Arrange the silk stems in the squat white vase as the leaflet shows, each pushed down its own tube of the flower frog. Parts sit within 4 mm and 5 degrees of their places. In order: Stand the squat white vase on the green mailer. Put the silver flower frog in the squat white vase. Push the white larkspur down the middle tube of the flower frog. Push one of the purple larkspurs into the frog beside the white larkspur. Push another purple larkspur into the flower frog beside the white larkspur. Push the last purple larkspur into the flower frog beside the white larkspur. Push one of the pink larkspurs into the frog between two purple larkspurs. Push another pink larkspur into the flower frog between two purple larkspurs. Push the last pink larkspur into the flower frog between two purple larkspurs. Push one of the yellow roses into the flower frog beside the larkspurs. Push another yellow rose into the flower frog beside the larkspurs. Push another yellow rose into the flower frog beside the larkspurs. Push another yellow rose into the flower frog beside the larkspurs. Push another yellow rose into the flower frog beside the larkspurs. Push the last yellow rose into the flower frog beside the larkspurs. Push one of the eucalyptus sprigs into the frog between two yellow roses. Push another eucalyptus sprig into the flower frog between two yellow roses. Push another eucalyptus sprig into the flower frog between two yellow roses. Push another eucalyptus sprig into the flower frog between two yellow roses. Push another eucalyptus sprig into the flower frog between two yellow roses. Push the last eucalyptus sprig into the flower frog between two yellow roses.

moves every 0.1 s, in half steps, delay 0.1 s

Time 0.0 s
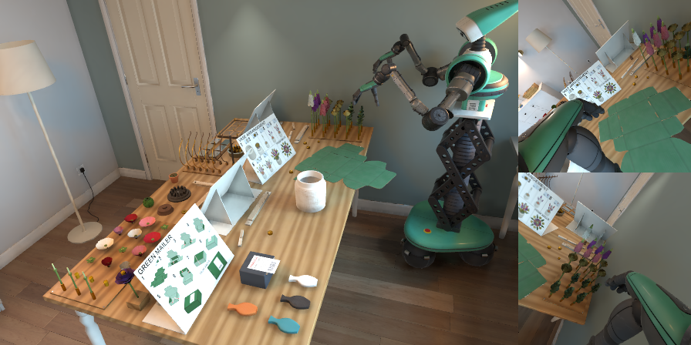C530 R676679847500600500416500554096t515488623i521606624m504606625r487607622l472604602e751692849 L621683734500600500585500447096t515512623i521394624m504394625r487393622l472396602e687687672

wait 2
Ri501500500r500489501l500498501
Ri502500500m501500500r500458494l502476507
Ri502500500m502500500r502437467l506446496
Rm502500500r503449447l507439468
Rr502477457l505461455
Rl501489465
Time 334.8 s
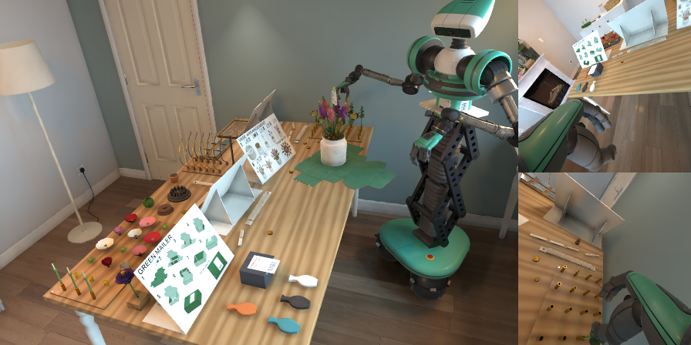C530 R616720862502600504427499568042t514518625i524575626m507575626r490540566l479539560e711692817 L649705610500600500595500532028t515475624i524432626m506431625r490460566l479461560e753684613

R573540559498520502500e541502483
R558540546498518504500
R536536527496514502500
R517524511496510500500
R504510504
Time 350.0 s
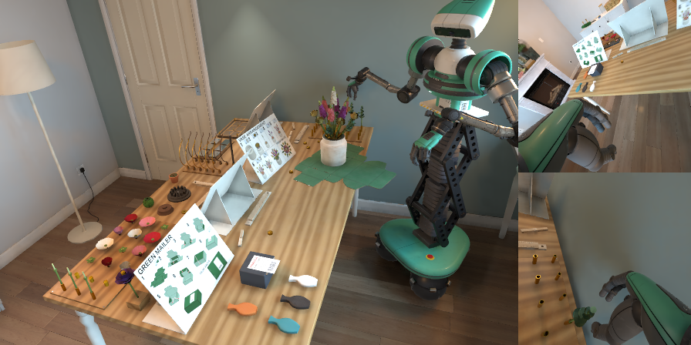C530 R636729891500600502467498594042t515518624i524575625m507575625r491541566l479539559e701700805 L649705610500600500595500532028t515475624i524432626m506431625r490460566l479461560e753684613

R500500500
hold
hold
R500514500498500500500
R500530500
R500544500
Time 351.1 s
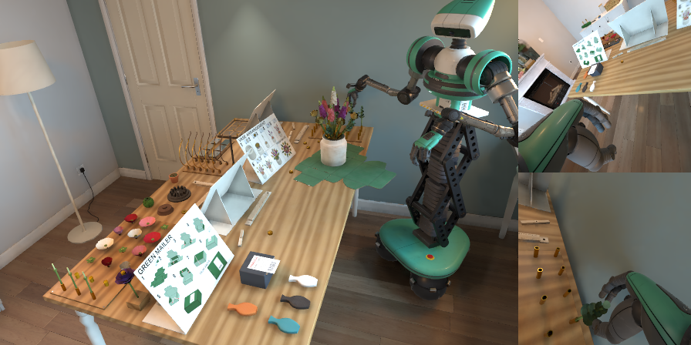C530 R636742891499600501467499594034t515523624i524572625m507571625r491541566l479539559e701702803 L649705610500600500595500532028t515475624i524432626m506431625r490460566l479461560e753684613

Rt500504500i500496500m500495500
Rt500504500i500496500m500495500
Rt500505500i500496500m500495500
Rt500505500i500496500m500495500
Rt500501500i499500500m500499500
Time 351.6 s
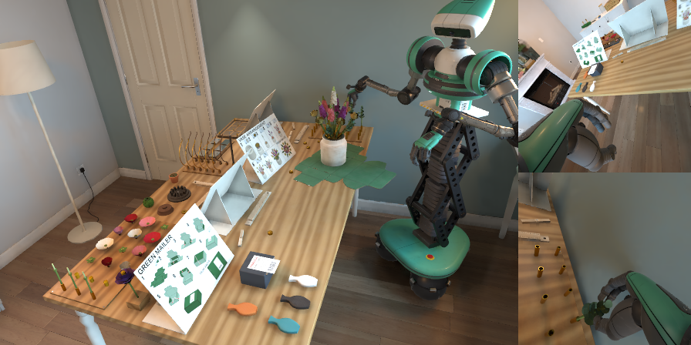C530 R636742891499600501467499594022t515528625i524566625m507564626r491541566l479539559e701702802 L649705610500600500595500532028t515475624i524432626m506431625r490460566l479461560e753684613

Rt501508497i499498499m500497498l500500499
Rt501515495i499495498m499494497r500500497l500500497
Rt502520494i499491498m499491496l501500497
R498496502t501518495
R500482500i499491498r499500497l501501498
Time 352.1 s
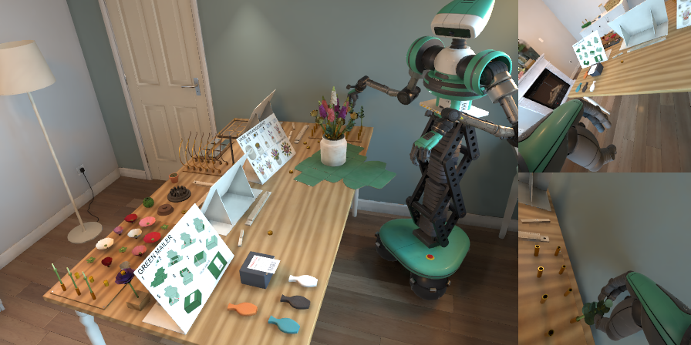C530 R636742891499600501467499594019t515531624i524566625m506564625r491540563l479539557e701702802 L649705610500600500595500532028t515475624i524432626m506431625r490460566l479461560e753684613

R500466500m500490496l500500498
R500454500r500500497l500500498
R500446500r500501497l500500498
R502452500
R500464502r500501497l500501498
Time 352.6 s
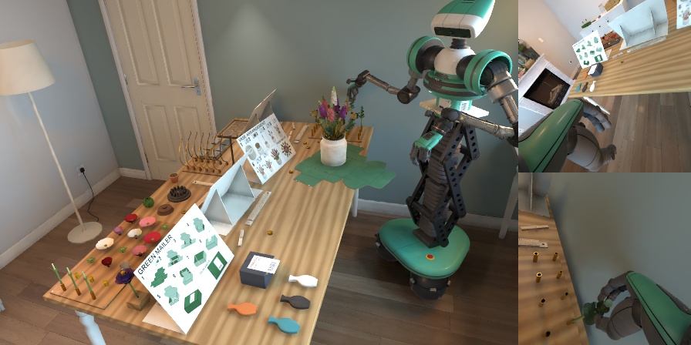C530 R636731891499600501467498594019t515530624i524566625m506563625r490541559l479540554e701701804 L649705610500600500595500532028t515475624i524432626m506431625r490460566l479461560e753684613

R500480502
R500492500
Rr500501499l500501499
hold
R498498498
R489486493496496498500
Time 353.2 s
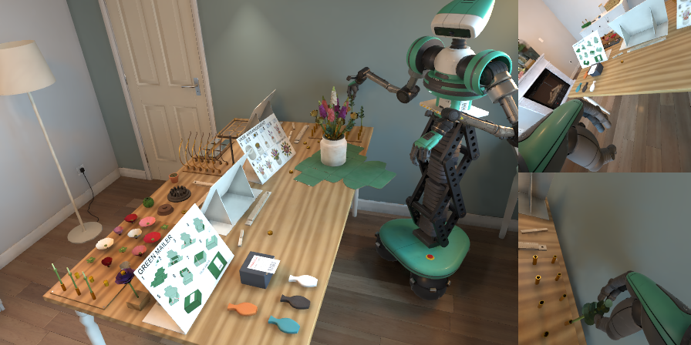C530 R637728891499600501467499594019t515530624i524566625m506563625r490542556l478542551e701700805 L649705610500600500595500532028t515475624i524432626m506431625r490460566l479461560e753684613

R477472486492490495500
R454468469487486491500
R430472451485484491500
R417476440485484491500e455482519
R411480434485486493500
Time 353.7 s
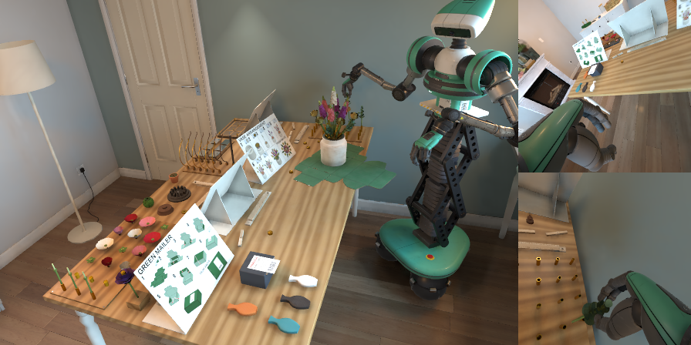C530 R625722882506599492457510590019t515530624i524566625m506563625r490542556l478542551e694698809 L649705610500600500595500532028t515475624i524432626m506431625r490460566l479461560e753684613

R411484432485486493500
R413486430483484493500
R415484430484484495500
R414482428484484497500
R416480428484484497500
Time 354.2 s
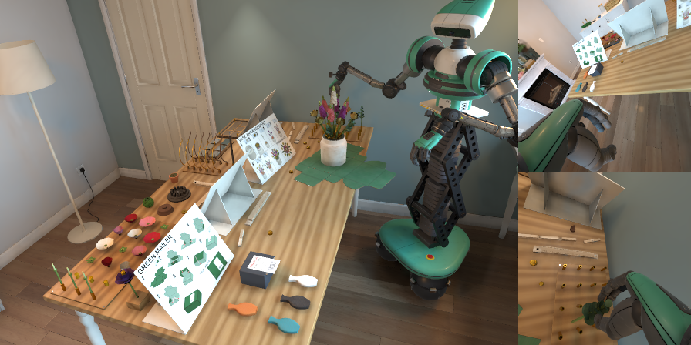C530 R600717860515596478445527579019t515530624i524566625m506563625r490542556l478542551e676691810 L649705610500600500595500532028t515475624i524432626m506431625r490460566l479461560e753684613

R418478426482484497500
R420476424482484497500
R424472421482484497500
R426470421482484499500
R428470419484484499500
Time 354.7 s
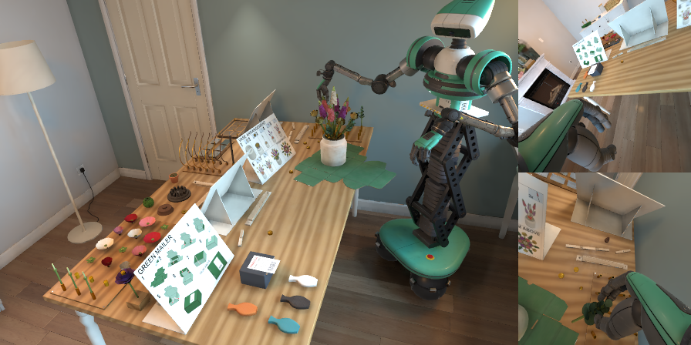C530 R581711841523591466437540566019t515530624i524566625m506563625r490542556l478542551e661684808 L649705610500600500595500532028t515475624i524432626m506431625r490460566l479461560e753684613

R430468419484484499500
R432468419484484499500
R438470420484486499500
R446476426482488499500
R459486437482488499500
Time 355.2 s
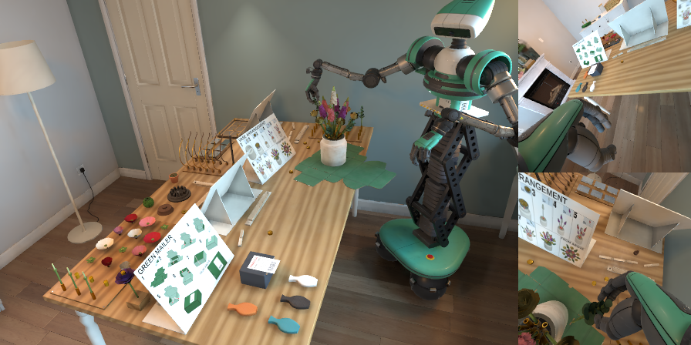C530 R563703817531584455429552548019t515530624i524566625m506563625r490542556l478542551e643668798 L649705610500600500595500532028t515475624i524432626m506431625r490460566l479461560e753684613

R472496450484488499500
R489506467488490501500
R503514482492494501500
R507516489
R505514492
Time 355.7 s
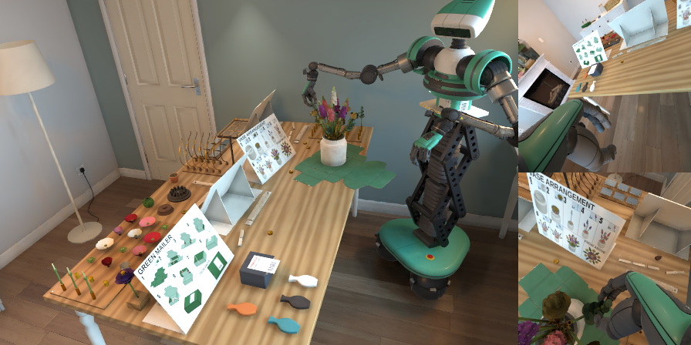C530 R560705808535579450427556538019t515530624i524566625m506563625r490542556l478542551e640664796 L649705610500600500595500532028t515475624i524432626m506431625r490460566l479461560e753684613

R504508496
R502502498
hold
hold
hold
R502502498
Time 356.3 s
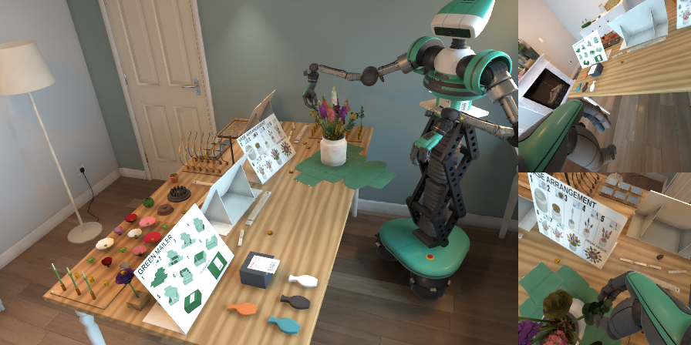C530 R560706807535579450426556538019t515530624i524566625m506563625r490542556l478542551e641666795 L649705610500600500595500532028t515475624i524432626m506431625r490460566l479461560e753684613

R504506496
R504508494
R504508494
R504508496
R504508496
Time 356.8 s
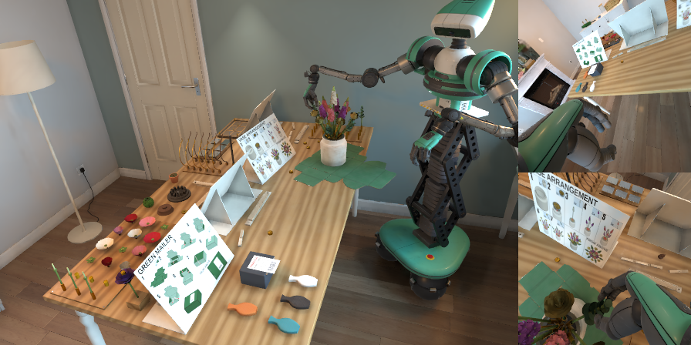C530 R561708806535579450426556538019t515530624i524566625m506563625r490542556l478542551e642669794 L649705610500600500595500532028t515475624i524432626m506431625r490460566l479461560e753684613

R504506496
R504504496
R504506496
R504508496
R504508496
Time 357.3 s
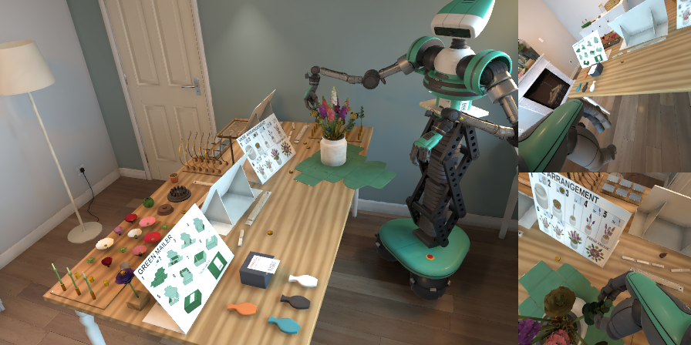C530 R562710805535579450426556538019t515530624i524566625m506563625r490542556l478542551e643671794 L649705610500600500595500532028t515475624i524432626m506431625r490460566l479461560e753684613

R504506494
R506506494
R506508496
R504508496
R504508496
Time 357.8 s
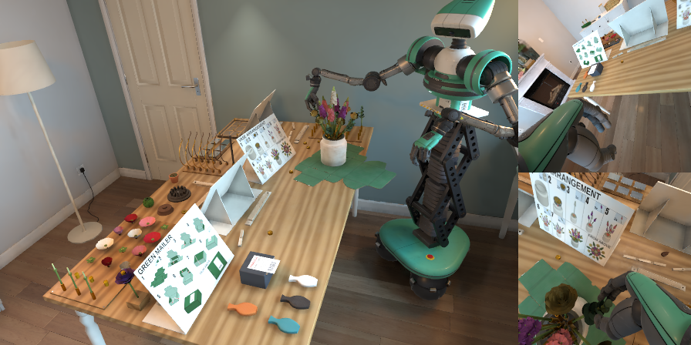C530 R563712803535579450426556538019t515530624i524566625m506563625r490542556l478542551e644674793 L649705610500600500595500532028t515475624i524432626m506431625r490460566l479461560e753684613

R504508494
R504508494
R504508494t500516495i498490497m500491497r499501499
R506508496
R506508496
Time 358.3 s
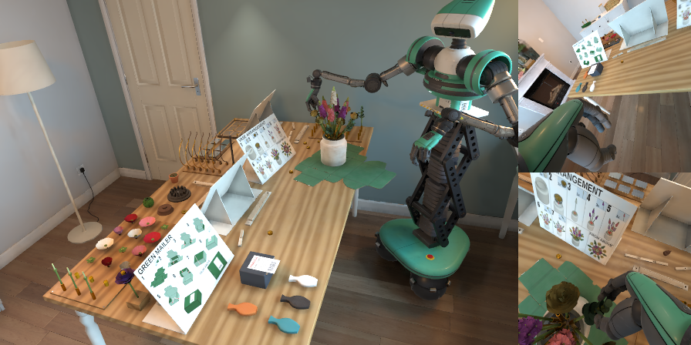C530 R564715802535579450426556538019t514530624i524565625m507563625r490543556l478542551e645676793 L649705610500600500595500532028t515475624i524432626m506431625r490460566l479461560e753684613

R504508496
R502504498
hold
hold
R502502498t502512496i499493498m499493497
Rt500504499i500498499m500498499
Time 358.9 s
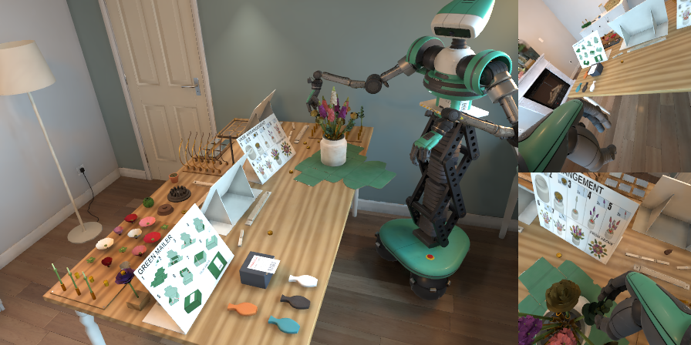C530 R565716801535579450426556537019t514530624i524565625m507564626r490543556l478542551e646677792 L649705610500600500595500532028t515475624i524432626m506431625r490460566l479461560e753684613

Rt500499500i500501500m500501500
Rt500499500i500502500m500502500
Rt500499500i500502500m500502500
Rt500498500i500502500m500503500
Rt500494500i500506500m500507500r500499501l500499501
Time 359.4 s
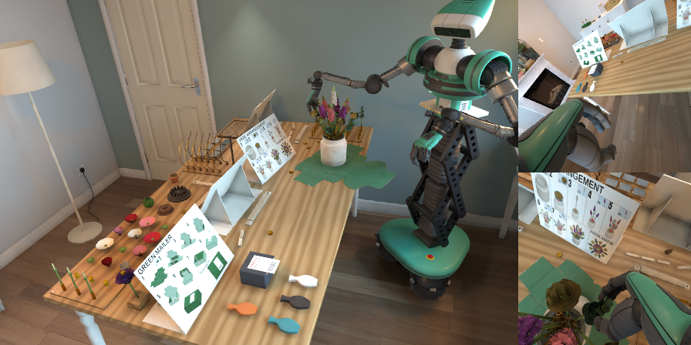C530 R565716801535579450426556537024t514528624i524568625m506566626r490543556l478542551e646677792 L649705610500600500595500532028t515475624i524432626m506431625r490460566l479461560e753684613

Rt501493500i500506500r500499502l500500503
Rt501495500i500504500r500498506l500499504
Ri499500500r500499504
Ri500499500r501497504l501498505
R496492504r500498503l501498503
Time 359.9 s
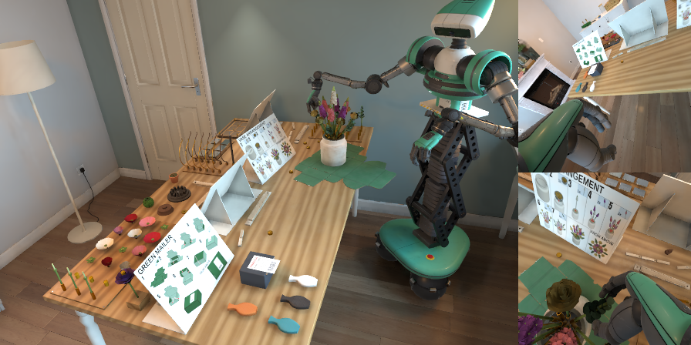C530 R565716801535579450426556537037t515521624i523573625m507572626r490541561l478540555e646677792 L649705610500600500595500532028t515475624i524432626m506431625r490460566l479461560e753684613

R491480511r500499503l501499503
R484464521
R476450530r500501502
R474442532504498506500l500500501
R476440530511494513500
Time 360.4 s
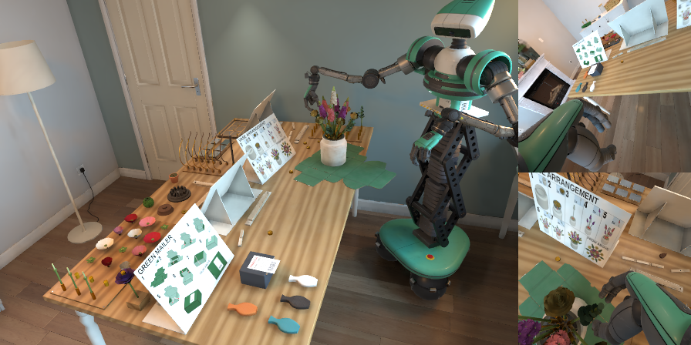C530 R561707806535579450426556538037t515521624i524573625m507572626r490540565l479539559e642670794 L649705610500600500595500532028t515475624i524432626m506431625r490460566l479461560e753684613

R478448526517492517500r500501501
R475460518520490521500
R477470512520490523500r500500501
R481480509520490521500
R481484507515492515500
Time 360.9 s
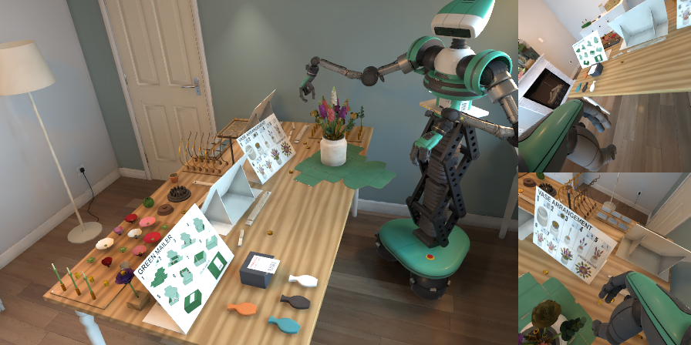C530 R554697812523591467415536538037t515521624i524573625m507572626r490540566l478539560e641666796 L649705610500600500595500532028t515475624i524432626m506431625r490460566l479461560e753684613

R478484506509494509500
R482486505504498506500
hold
hold
hold
hold
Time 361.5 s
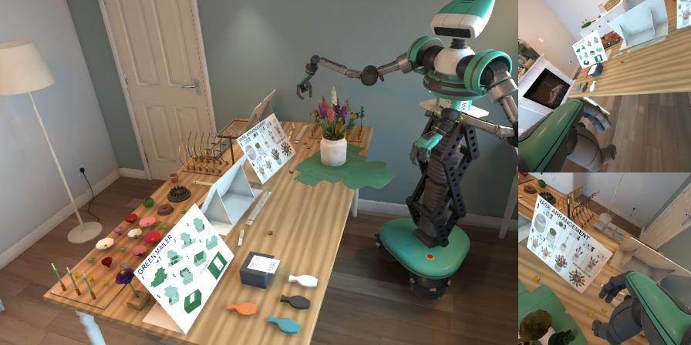C530 R550694814518595473411528537037t515521624i524573625m507572626r490540566l478539560e640665796 L649705610500600500595500532028t515475624i524432626m506431625r490460566l479461560e753684613

B500501500
B503509501
B508523503
R499496490 B511535505
R499492480 B512539506
B511535506
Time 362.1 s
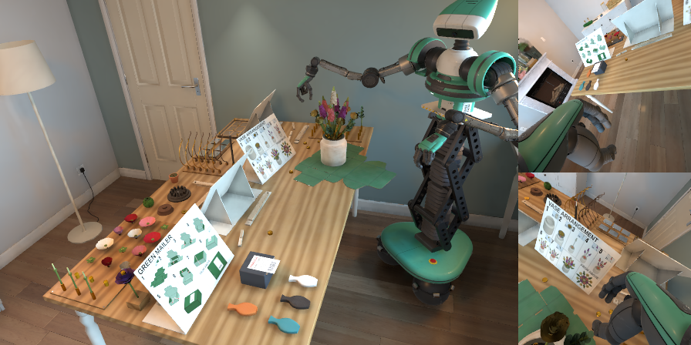C530 R549694798519595473411528536037t515521624i524573625m507572626r490540566l478539560e640665781 L651705595500600499594500533028t515475624i524432626m506431625r490460566l479461560e754684600

B508523504
B505509501
B507504501
B514507503
B523513505
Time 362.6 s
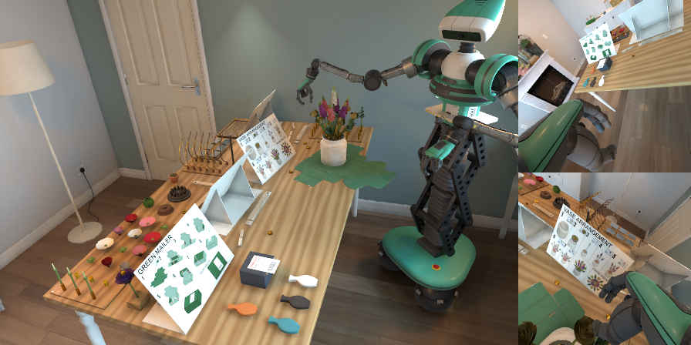C530 R547694790519595473410528535037t515521624i524573625m506572626r490540566l478539560e638665773 L651705588500600499594501534028t515475624i524432626m506431625r490460566l479461560e754684593

B529518507
B534521508
B536522509
B536521509
B533519508
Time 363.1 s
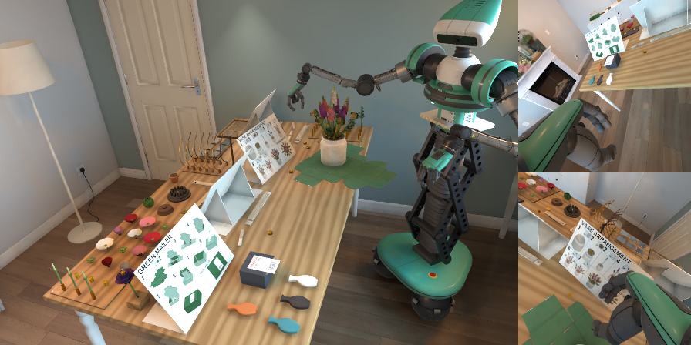C530 R531693766520595475410527533037t515521624i524573625m506572626r490540566l478539560e625665756 L641706567500600500593500537028t515475624i524432626m506431625r490460566l479461560e745684579

R503500510500500500500 B529516506
B524514505
B517510504
B509506502
hold
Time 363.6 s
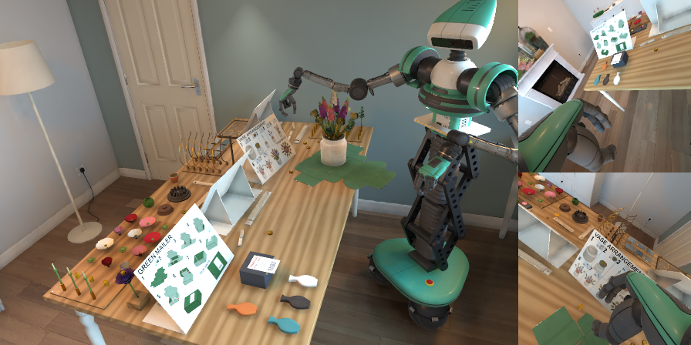C530 R520694751521595476409528531037t515521624i524573625m506572626r490540566l478539560e613665741 L634706555500600500592500539028t515475624i524432626m506431625r490460566l479461560e737684567

hold
hold
hold
hold
R498500494
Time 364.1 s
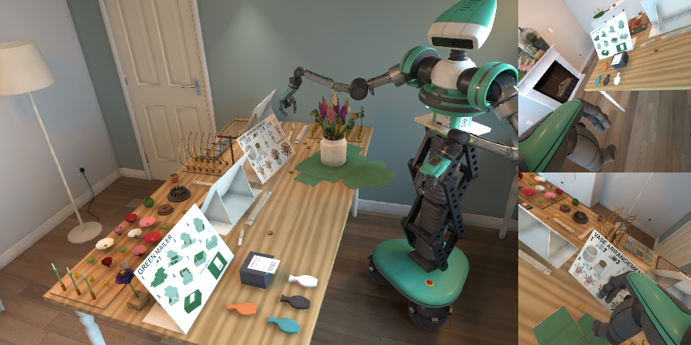C530 R521694752520595475409528531037t515521624i524573625m506572626r490540566l478539560e612665740 L634705556500600499592500539028t515475624i524432626m506431625r490460566l479461560e737684566

hold
hold
hold
R507490516500502500500
R514482531502504500500t500497500i500503500m500503500
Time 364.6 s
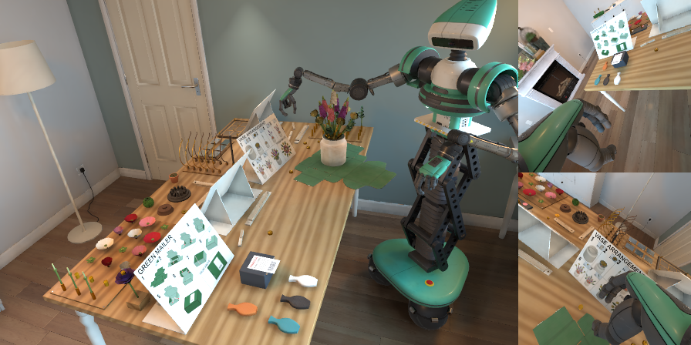C530 R521694752520595475409528531037t515521624i524573625m506572626r490540566l478539560e612665740 L634705556500600500592500539028t515475624i524432626m506431625r490460566l479461560e737684566

R530482554504506500500
R548490575502506500500
R561496588502506500500
R565500589502504498500
R565504589502504498500
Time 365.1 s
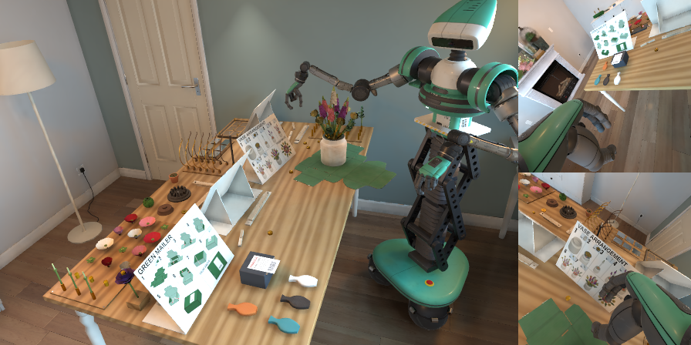C530 R534690773519595477411527537042t514518624i524576625m507575626r490540566l478539560e620671751 L634705555500600500592500539028t515475624i524432626m506431625r490460566l479461560e737684566

R565506587502506498500
R567510587502506498500
R569512585502506500500
R571512585502506500500
R570516583502506498500
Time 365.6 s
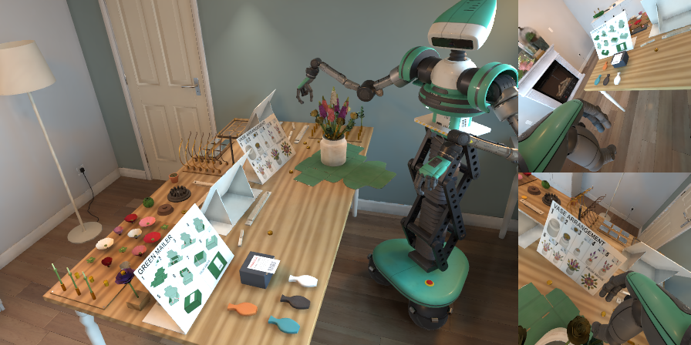C530 R550692794518596477413526541042t514518624i524576625m507575626r490540566l478539560e629675760 L634705555500600500592500539028t515475624i524432626m506431625r490460566l479461560e737684566

R572518581504506500500
R574520579504506500500
R574522577504506500500
R576522575504506500500
R579524570506508500500
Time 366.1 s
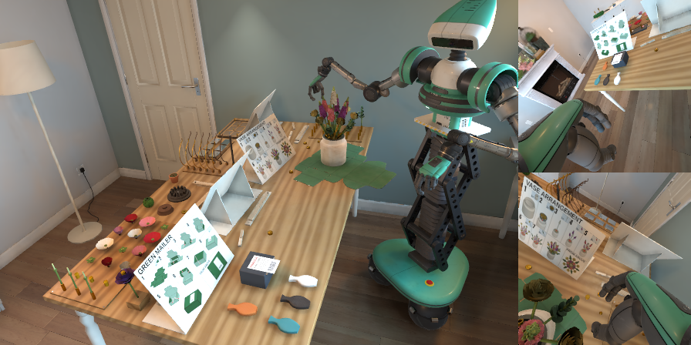C530 R571698818516596479415524547042t514518624i524576625m507575626r490540566l478539560e642680767 L634705555500600500592500539028t515475624i524432626m506431625r490460566l479461560e737684566

R581526568506508502500
R583528566506508502500
R585530564508508501500
R587528562508508501500
R587528558508510501500
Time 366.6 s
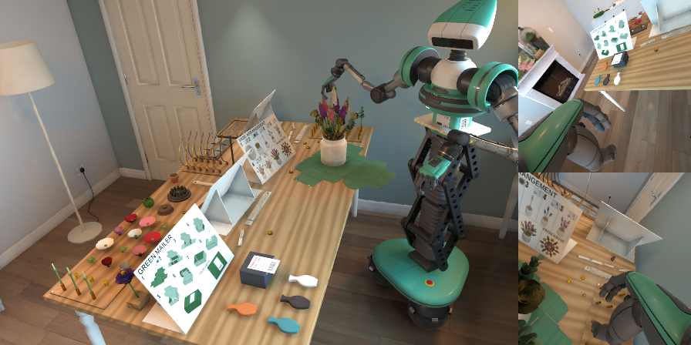C530 R592705835512598483418519554042t514518624i524576625m507575626r490540566l478539560e651684769 L634705555500600500592500539028t515475624i524432626m506431625r490460566l479461560e737684566

R588528556508510501500
R590528553508510503500
R590528553508510503500
R592528551508508501500
R592528549508508503500
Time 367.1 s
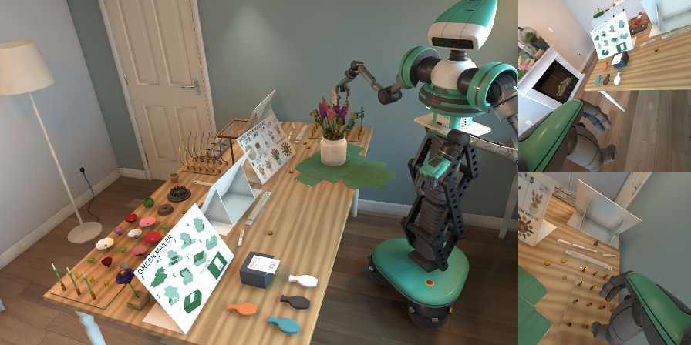C530 R616712851507599489423513563042t514518624i524576625m507575626r490540566l478539560e662688769 L634705555500600500592500539028t515475624i524432626m506431625r490460566l479461560e737684566

R592530549510510503500
R592534547510512503500
R592536545510512503500e526504500
R585540540510510503500
R573544533510510503500
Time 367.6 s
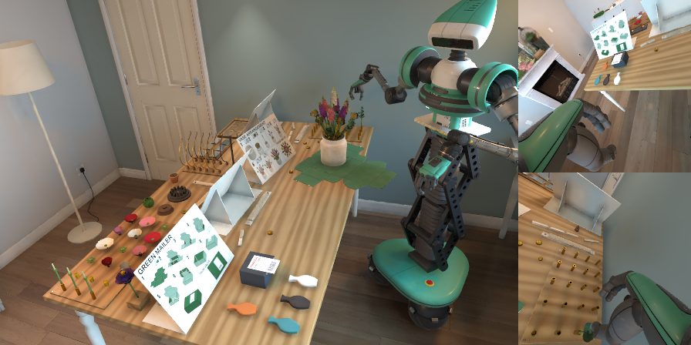C530 R640721865503600497429504570042t514518624i524576625m507575626r490540566l478539560e671689770 L634705555500600500592500539028t515475624i524432626m506431625r490460566l479461560e737684566

R550542522508510503500
R527534512
R510520503502504500500
R500506500502502500500
hold
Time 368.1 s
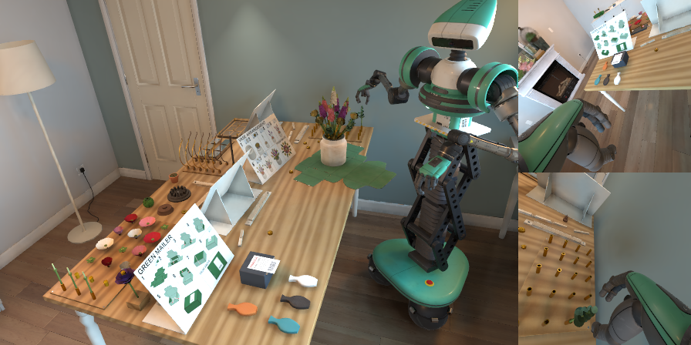C530 R650729870500600501434499575042t514518624i524576625m507575626r490540566l478539560e675690769 L634705555500600500592500539028t515475624i524432626m506431625r490460566l479461560e737684566

hold
R500512498
R500528498
R498542498
R498546498t501503500i500498500m500497500
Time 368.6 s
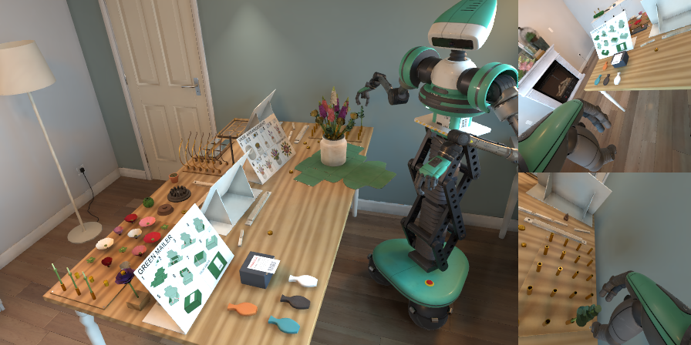C530 R650735869500600501433499575042t514518624i524576625m507575626r490540566l478539560e675690769 L634705555500600500592500539028t515475624i524432626m506431625r490460566l479461560e737684566

R498542498t501506500i500496500m500494500
R500530500i500496500
R500514500t500504500i500496500m500494500
Rt500504500i500496500m500494500
Ri500496500m500494500
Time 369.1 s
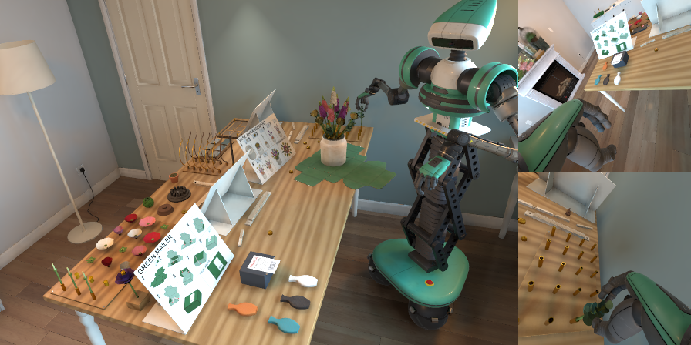C530 R649742869500600501433499575030t515524624i524571625m506568626r490540566l478539560e675690769 L634705555500600500592500539028t515475624i524432626m506431625r490460566l479461560e737684566

Rt500504500i500496500m500494500
Rt500504500i500496500m500494500
R500500500t500499500i500496500m500499499
Ri500496500
Ri500496500
